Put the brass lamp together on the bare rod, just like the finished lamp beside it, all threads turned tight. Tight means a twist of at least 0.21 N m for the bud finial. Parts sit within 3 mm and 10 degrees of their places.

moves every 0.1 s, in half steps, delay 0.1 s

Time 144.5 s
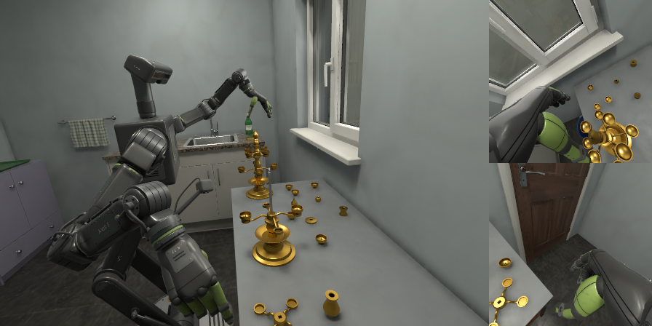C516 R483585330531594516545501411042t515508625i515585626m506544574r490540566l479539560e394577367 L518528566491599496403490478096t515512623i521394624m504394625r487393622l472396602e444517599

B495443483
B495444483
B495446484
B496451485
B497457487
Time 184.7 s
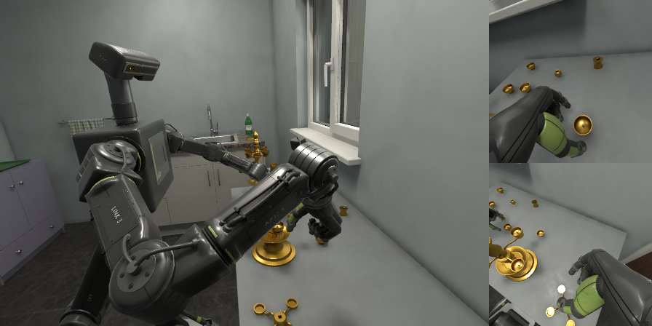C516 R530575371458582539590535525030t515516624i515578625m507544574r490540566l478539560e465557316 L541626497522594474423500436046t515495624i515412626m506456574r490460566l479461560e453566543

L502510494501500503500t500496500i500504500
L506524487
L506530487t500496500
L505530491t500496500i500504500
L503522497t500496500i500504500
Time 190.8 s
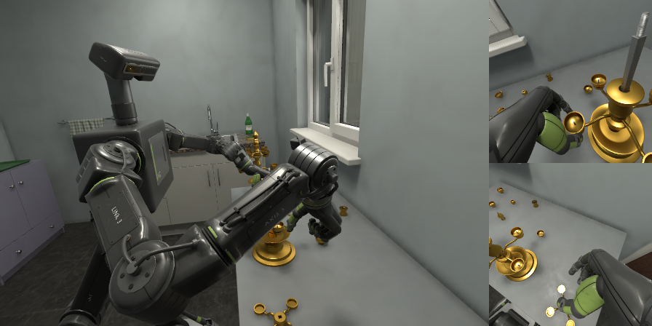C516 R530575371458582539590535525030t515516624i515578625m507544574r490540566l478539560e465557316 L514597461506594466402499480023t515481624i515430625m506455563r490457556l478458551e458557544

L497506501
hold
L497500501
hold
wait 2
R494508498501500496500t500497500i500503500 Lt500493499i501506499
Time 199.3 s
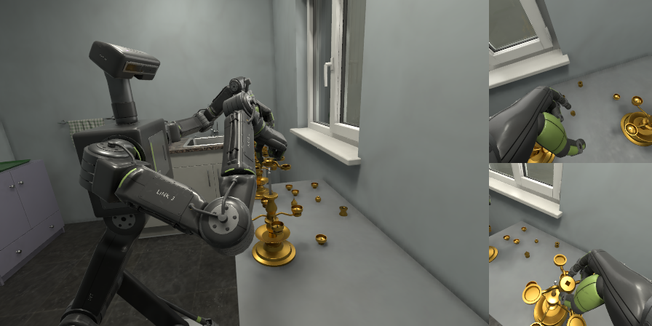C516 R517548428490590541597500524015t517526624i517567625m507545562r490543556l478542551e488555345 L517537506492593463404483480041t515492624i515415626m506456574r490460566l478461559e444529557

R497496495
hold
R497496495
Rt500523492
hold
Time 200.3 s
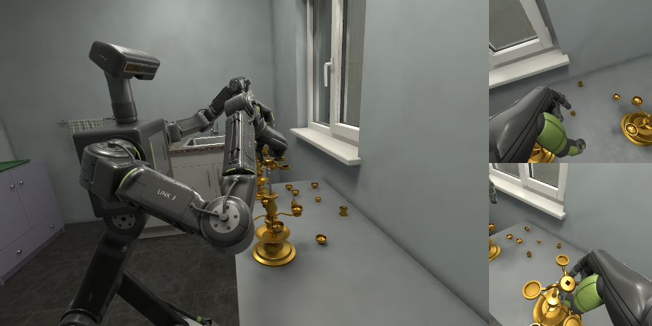C516 R517548430489591540596498530015t518526624i515567625m507545562r490543556l478542551e489555345 L517537506492593463404483480041t515492624i515415626m506456574r490460566l478461559e444529557

R501506523500484494500
R500508519500486494500
R499506510
R497506501501498498500
R497510497
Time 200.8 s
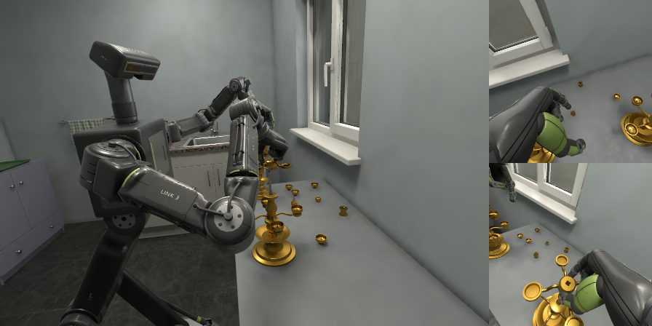C516 R517551435489592538591494540015t517526624i515567625m507545562r490543556l478542551e489557348 L517537506492593463404483480041t515492624i515415626m506456574r490460566l478461559e444529557

R497514495t499523492
R499516496
R499518497
R497518497
R497516497
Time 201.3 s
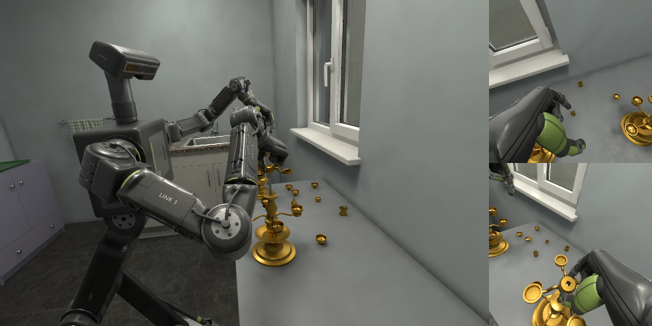C516 R517556435489592538591494540015t516526624i515567625m507545562r490543556l478542551e488560347 L517537506492593463404483480041t515492624i515415626m506456574r490460566l478461559e444529557

R497510497
hold
hold
hold
hold
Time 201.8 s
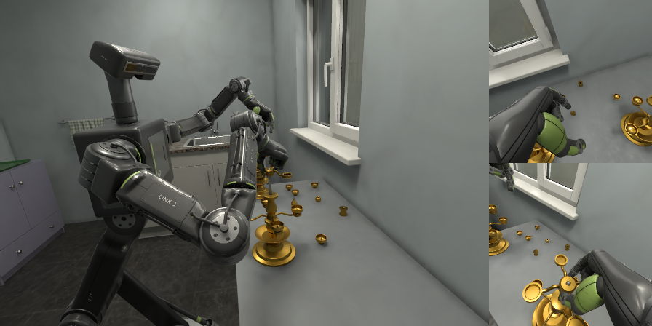C516 R517558435489592538591494540015t516526624i515567625m507545562r490543556l478542551e487562346 L517538506492593463404483480041t515492624i515415626m506456574r490460566l478461559e444529557

R499496497498504499500
R499494497496510501500
R496494499496512501500
R496494499496512501500
hold
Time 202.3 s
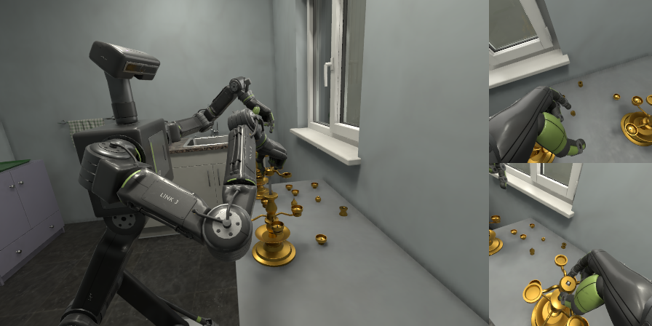C516 R517558435491593536594495534015t516526624i515567625m507545562r490543556l478542551e488561348 L517537506492593463404483480041t515492624i515415626m506456574r490460566l478461559e444529557

hold
hold
R497512497504502501500
R499528497506502502500
R499536496
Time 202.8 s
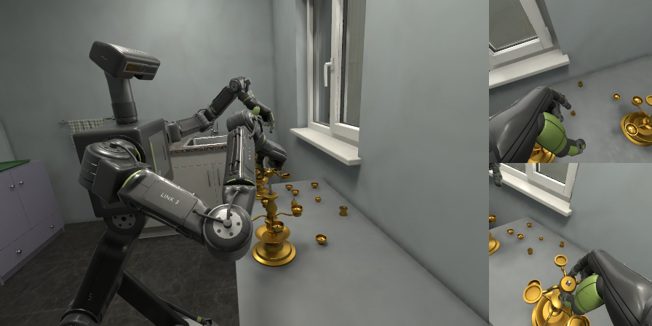C516 R517561435491593537595496531015t515526624i515567625m507545562r490543556l478542551e488561348 L517537506492593463404483480041t515492624i515415626m506456574r490460566l478461559e444529557

R497534497502500501500
R497538497
R499538497
R499534497
R497526497
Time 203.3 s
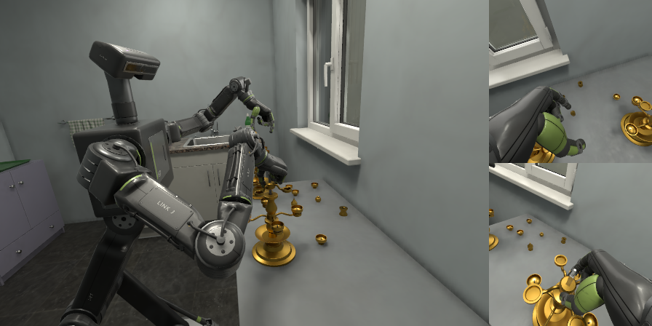C516 R518572435491592538595496531015t515526624i515567625m507545562r490543556l478542551e482569345 L517537506492593463404483480041t515492624i515415626m506456574r490460566l478461559e444529557

R497518497
R499512497
R499506497
hold
hold
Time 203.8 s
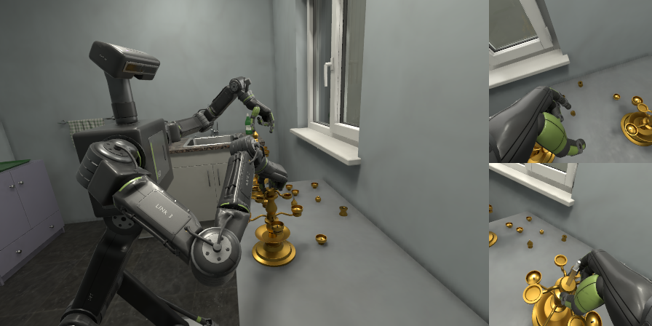C516 R518576435491592538595496531015t515526624i515567625m507545562r490543556l478542551e481571345 L517537506492593463404483480041t515492624i515415626m506456574r490460566l478461559e444529557

R497498497t501512497i502488497
Rt499500500i500499500
Rt500498500i500502500
Rt500496500i500504500
Rt500490500i500510500m500499503r500499502l500499501
Rt500489500i500512500m500499506r500497503l501497503
Ri500508499m500500506r500498506l501498505
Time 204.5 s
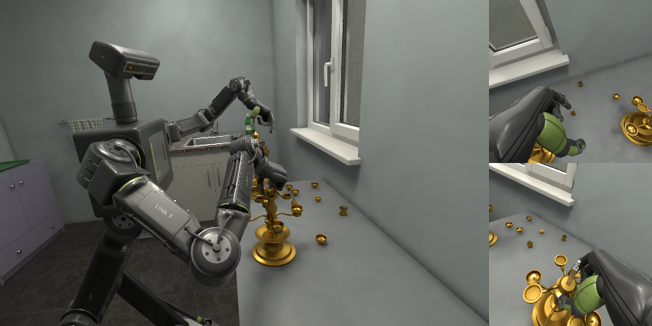C516 R517576435491592538595496531027t515518624i515576626m507544564r490542557l478541551e481571344 L517537506492593463404483480041t515492624i515415626m506456574r490460566l478461559e444529557

Rt500497500m500500506r500499504
Rm499500505r500500503l500500502
Rm499499504r500500502l500500502
R499492496500502500500m500500503r500500502
R499482489500504500500r500500502l500500502
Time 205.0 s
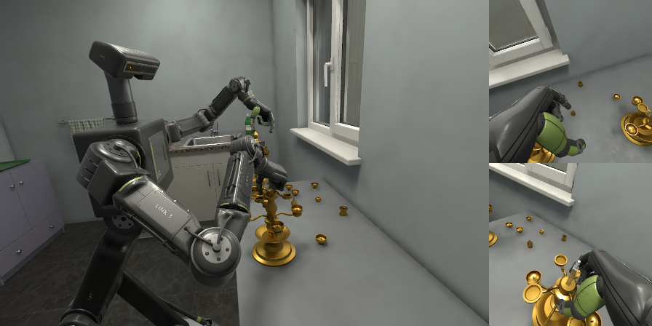C516 R518575435491592538595496531034t515513624i515581625m506543573r490540563l478539557e481571344 L517537506492593463404483480041t515492624i515415626m506456574r490460566l478461559e444529557

R500470479500508500500r500500502
R499460464500512500500r500500502l501500502
R498454447500514500500
R498450430500516500500
R496448417500518500500
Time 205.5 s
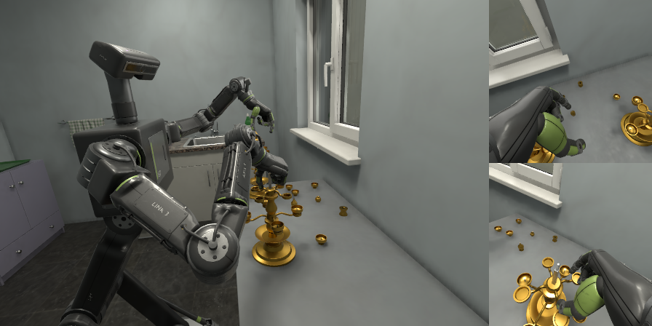C516 R518567426495592539598496521035t515513624i515581625m506544574r490540566l479539559e481567341 L517537506492593463404483480041t515492624i515415626m506456574r490460566l478461559e444529557

R494448408499518502500
R493450405499516502500
R493452405500516500500
R492454403500518500500
R492454403499518502500
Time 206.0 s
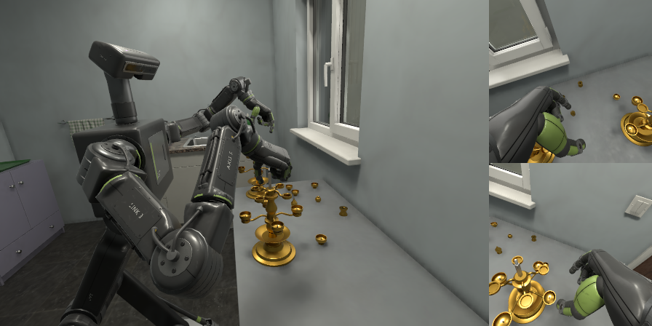C516 R517553401501592539600497505035t515513624i515581625m506544574r490540566l479539559e474559325 L517537506492593463404483480041t515492624i515415626m506456574r490460566l478461559e444529557

R491454405499516502500
R491454405499516502500
R489454404498516499500
R487454403498516499500
R487452405500516500500
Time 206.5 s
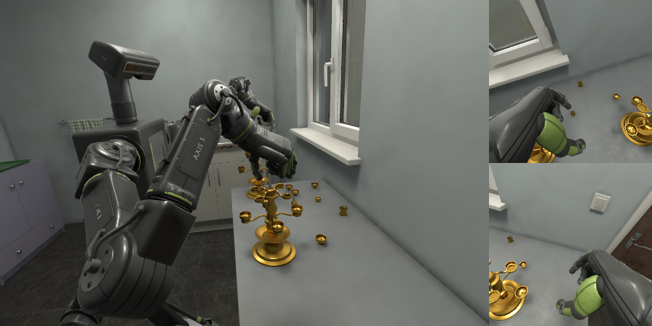C516 R515541375507592538599497489035t515513624i515581625m506544574r490540566l479539559e460550310 L517537506492593463404483480041t515492624i515415626m506456574r490460566l478461559e444529557

R489452406499516502500
R488452408499516502500
R485450409500516500500
R486454415500516500500
R486458428500514500500
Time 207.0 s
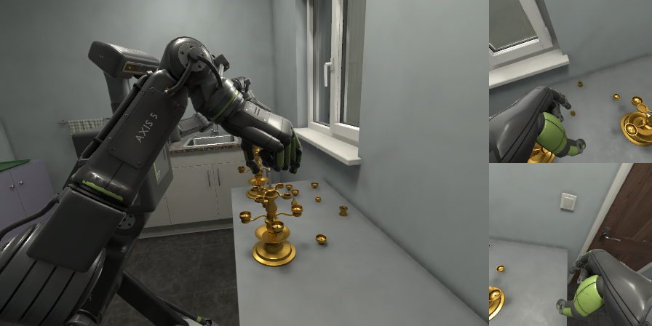C516 R512528350512592537597498474035t515513624i515581625m506544574r490540566l479539559e444540301 L517537506492593463404483480041t515492624i515415626m506456574r490460566l478461559e444529557

R488464441498510499500
R491472455498508499500
R494482473499506502500
R495492490
hold
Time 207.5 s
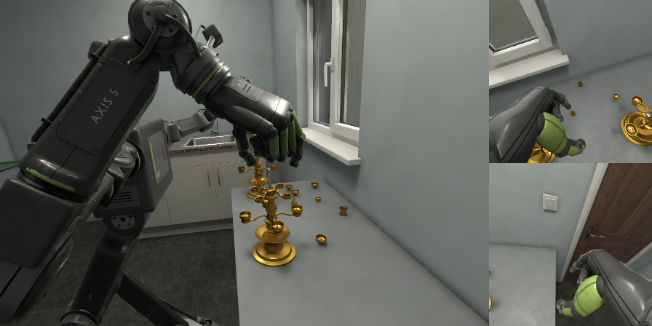C516 R510521337514592536594499467035t515513624i515581625m506544574r490540566l479539559e437534299 L517537506492593463404483480041t515492624i515415626m506456574r490460566l478461559e444529557

R497498501
hold
hold
B501504504
B502514516
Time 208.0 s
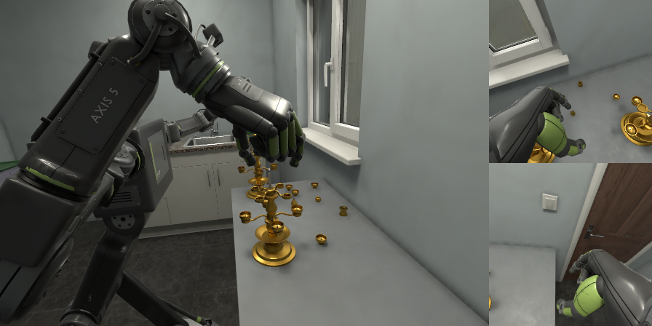C516 R510521337514592536594498467035t515513624i515581625m506544574r490540566l479539559e437534299 L517537506492593463404483480041t515492624i515415626m506456574r490460566l478461559e444529557

B503528533
B504541549
B505550558
R498492514498500499500 B505553561
R497494501 B505550559
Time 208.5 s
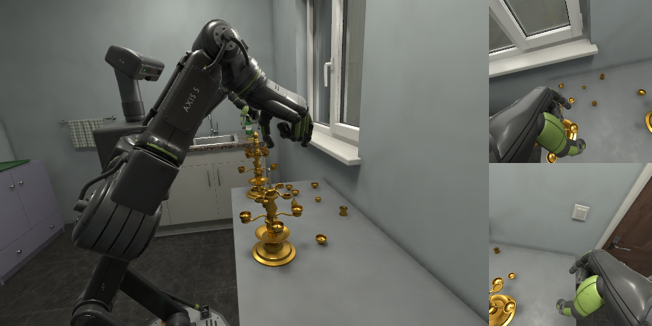C516 R524521382508592537599498485035t515513624i515581625m506544574r490540566l479539559e460534329 L501538549498592462409483462041t515492624i515415626m506456574r490460566l479461559e419529585

L495492488500500500500 B504542550
L497492482 B503530536
B501516519
B502508511
B506513518
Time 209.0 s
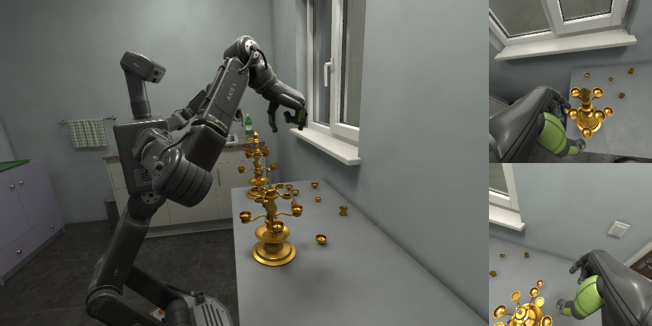C516 R529521410503593538600498496035t515513624i515581625m506544574r490540566l479539559e470534350 L486537573503592462414483452041t515492624i515415626m506456574r490460566l479461559e402528599

B512526535
B517539551
B519548561
B520550564
B519547559
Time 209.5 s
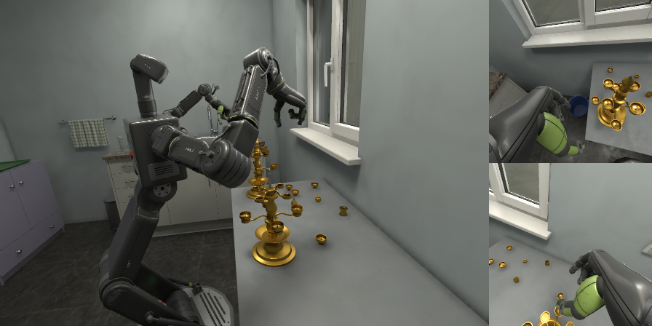C516 R536522451497592538599498513035t515513624i515581625m506544574r490540566l479539559e487534378 L467538605509592463423482438041t515492624i515415626m506456574r490460566l479461559e382529614

B516538549
B510526534
B504512517
B504506511
B512512521
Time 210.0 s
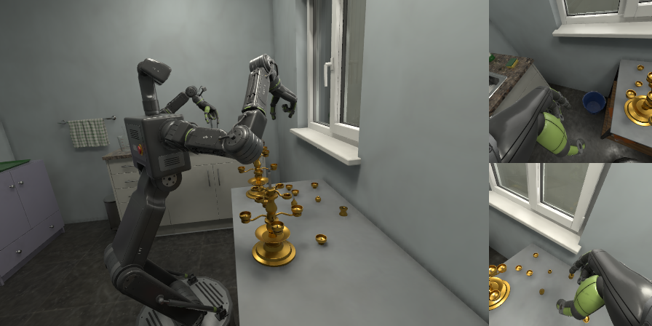C516 R536521486492593537597498526035t515513624i515581625m506544574r490540566l479539559e498533411 L447537628514592464432483429041t515492624i515415626m506456574r490460566l479461559e358528629

B521524539
B529535553
B533541562
B534543564
B531539559
